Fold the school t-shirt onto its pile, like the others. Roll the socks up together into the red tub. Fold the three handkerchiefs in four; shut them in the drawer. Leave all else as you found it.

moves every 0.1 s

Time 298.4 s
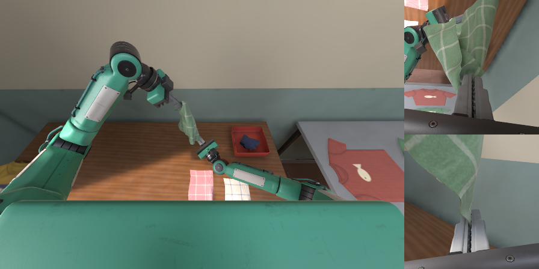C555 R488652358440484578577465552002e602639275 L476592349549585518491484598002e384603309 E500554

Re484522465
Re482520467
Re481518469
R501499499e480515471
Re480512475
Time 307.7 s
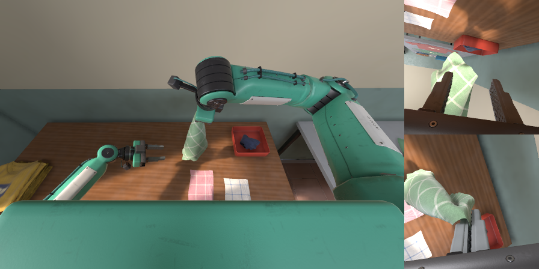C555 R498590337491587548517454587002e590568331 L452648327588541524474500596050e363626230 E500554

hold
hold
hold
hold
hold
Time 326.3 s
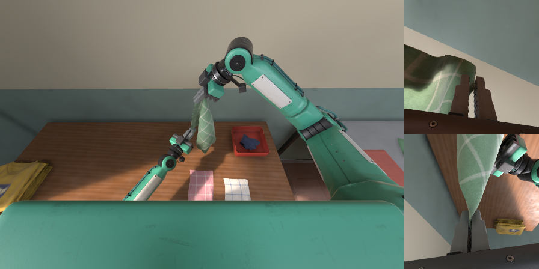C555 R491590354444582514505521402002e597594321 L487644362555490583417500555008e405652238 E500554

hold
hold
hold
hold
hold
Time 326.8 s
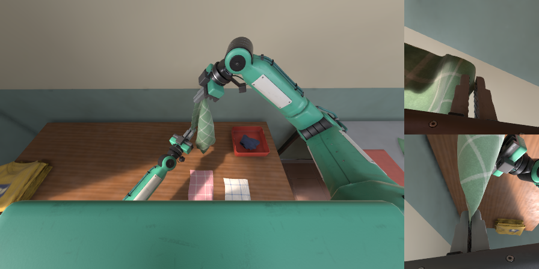C555 R491590354444582514505521402002e597594321 L487644362555490583417500555008e405652238 E500554

hold
hold
hold
hold
hold
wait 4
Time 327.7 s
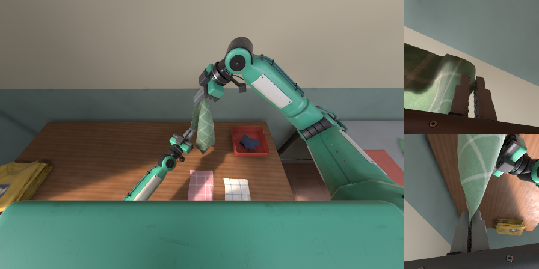C555 R491590354444582514505521402002e597594321 L487644362555490583417500555008e405652238 E500554

hold
hold
hold
hold
hold
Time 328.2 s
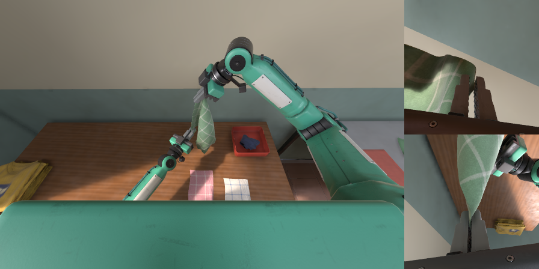C555 R491590354444582514505521402002e597594321 L487644362555490583417500555008e405652238 E500554

hold
hold
hold
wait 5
L500499499500500500495
hold
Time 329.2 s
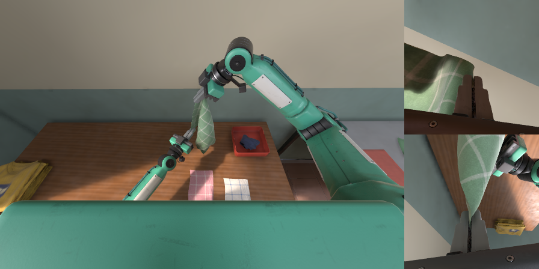C555 R491590354444582514505521402002e597594321 L487644362555490583417500555002e406652238 E500554

hold
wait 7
L498498499499500502500
R500497498500500501500 L495497498499501503500
R499495498500500502500 L491494495497503505500e509502489
R498494498499500503500 L487493494496505508500e512503486
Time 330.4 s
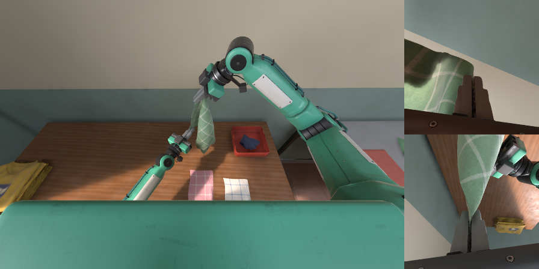C555 R491590354443581514505521402002e597594321 L485643361557494582418498557002e408653235 E500554

R497495497499500503500 L484491492495506511500e511503487
R497495497499500503500 L481490493494506512500e500500495
R495495498499500503500 L478491493493506512500e489497502
R494495498499500503500 L477491493493506512500e480495508
R494497498499500504500 L477491494494506513500e474493512
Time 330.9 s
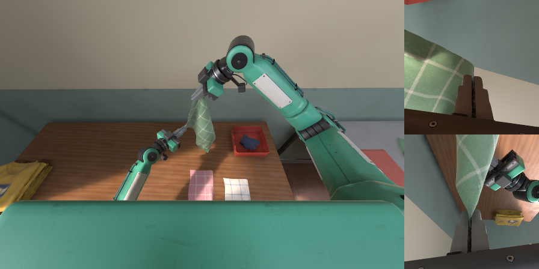C555 R489587353439578512504519402002e596595321 L475638358564516575426489566002e406652232 E500554

R494497497499500504500 L477491494494507513500e470490516
R494498497499500504500 L477491494493507512500
R494499497499500503500 L476491495493507512500
R493500498499500503500 L475491496494507512500
R492500498499500504500 L474491497494507512500
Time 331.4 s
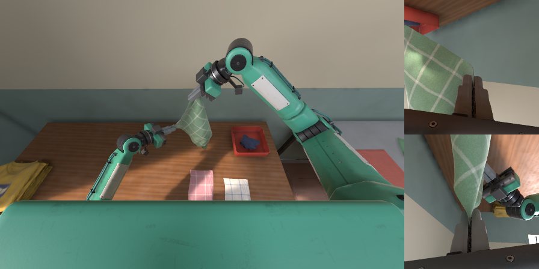C555 R486587353434574511503517402002e595597320 L462634355567539564438482576002e389645241 E500554

R491502497498500504500 L473492497493507512500
R491504497498500504500 L473492497493507513500
R489506498499500504500 L472492497493507513500e471476521
R489506498499500503500 L471492496493507512500
R489507498499500503500 L471493496494507512500
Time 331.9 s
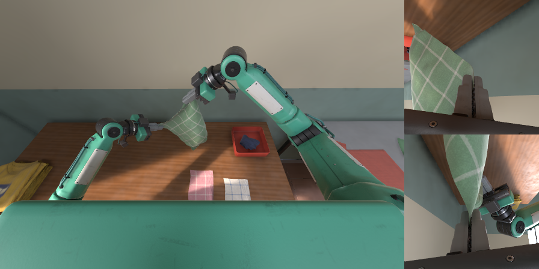C555 R480590352429570509502515401002e592602319 L447631354563560549452480585002e372633251 E500554

R489508498499500504500 L472493496494507513500
R488508497499500504500 L473493497493506513500
R489508497499500504500 L474492497493506513500
R489509498499500503500 L474492497493507512500
R489511498499501503500 L474491496493507512500
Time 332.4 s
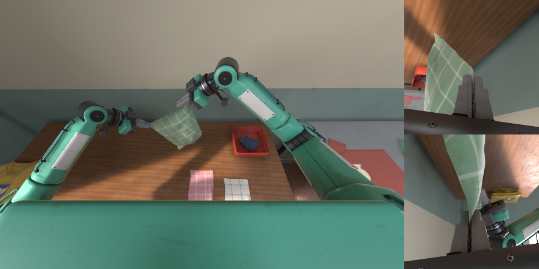C555 R474595351425565507502513401002e588607317 L433627353552578534467481593002e361619259 E500554

R488513497499501504500 L474492496494507513500
R488514497499500504500 L475492496494507513500
R488514498499500503500 L476492496493507513500
R488515498499500503500 L476492497493506513500e496485518
R488516497499500504500 L477494497493506513500
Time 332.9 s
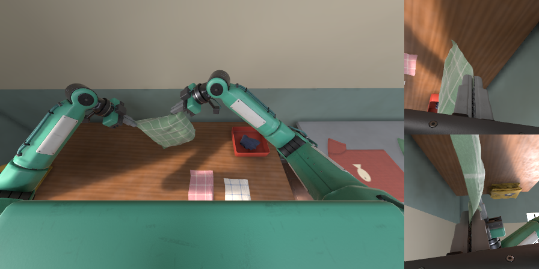C555 R466602351421561506501511401002e584614314 L419623351536591519483487598002e355608267 E500554

R489517497499500504500 L479496496493507512500
R490517497499500504500 L481497496493507513500
R490517497499500503500 L482497496494506513500e496483514
R491516497499500503500 L484497496494506512500e493478511
R492515497499500502500 L486498496495505510500e493477510
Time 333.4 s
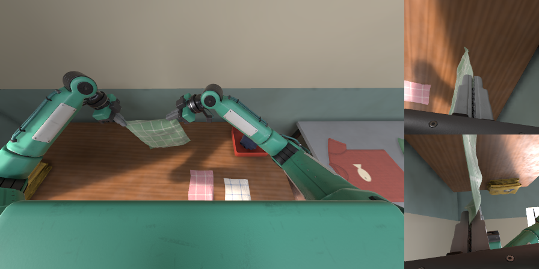C555 R460612350417555505500509400002e581621309 L409622350517598504496496600002e353599274 E500554

R495511497 L491499497496504507500e495483507
R498506498500500501500 L495499497498502504500e497489505
L498499498499501502500
R503500499
L501499499
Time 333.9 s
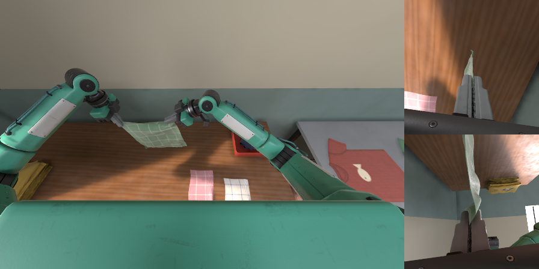C555 R458615349416554504501509400002e580623308 L406622349510599499500501600002e351594275 E500554

hold
hold
hold
hold
hold
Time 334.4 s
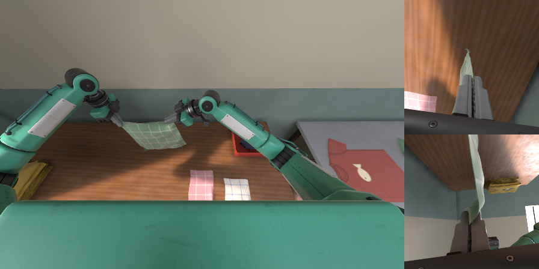C555 R458615349416554504501509400002e580623308 L406622349510599499500501600002e351594275 E500554

hold
hold
hold
hold
hold
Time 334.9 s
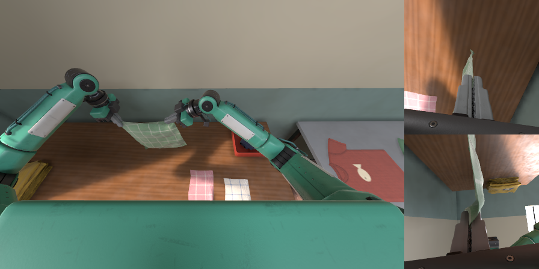C555 R458615349416554504501508400002e580623308 L406622349510599499500501600002e351594275 E500554

hold
hold
hold
hold
hold
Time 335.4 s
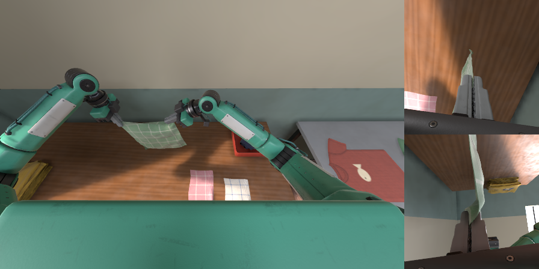C555 R458615349416554504501508400002e580623308 L406622349510599499500501600002e351594275 E500554

hold
hold
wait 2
B497500500
B489500500
B477500500
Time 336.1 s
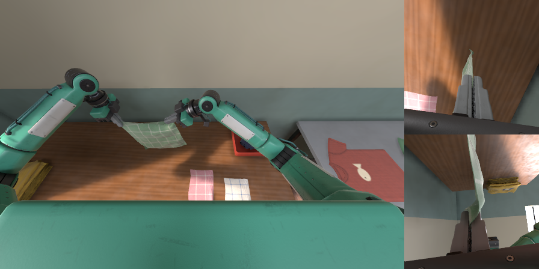C555 R458616348416554504501508400002e580623306 L406622349510599499500501600002e351594274 E500554

B465499500
B455499500
R503497496 B446499500
B439499500
B434498500
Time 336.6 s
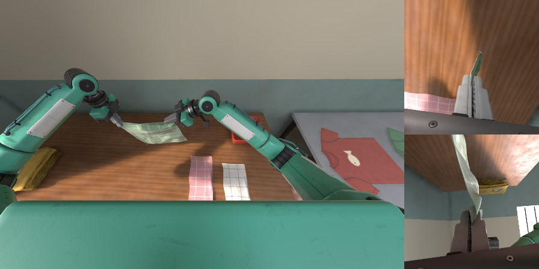C555 R458615348416554504501508400002e580623307 L406622349510599499500501600002e351593274 E500554

B432498500
B431499500
B433499500
B436499500
B442499500
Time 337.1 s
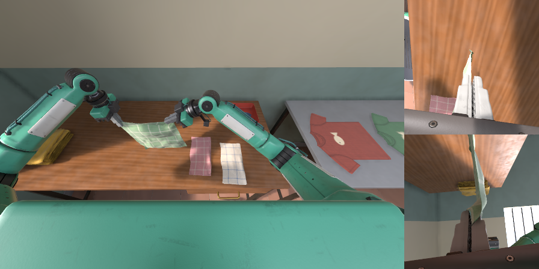C555 R458615349416554504501509400002e580623308 L406621350510599499500501600002e351594276 E500554

B449499500
B458499500
B468499500
B480499500
B491500500
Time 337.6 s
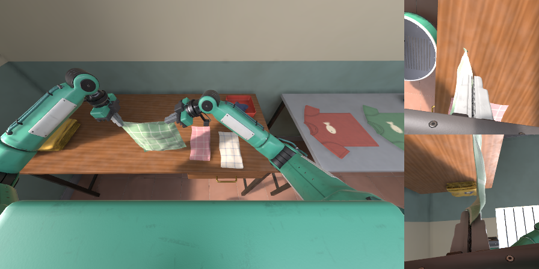C555 R458615350416554504501509400002e580623309 L406622350510599500500500600002e351594277 E500554

hold
hold
hold
hold
hold
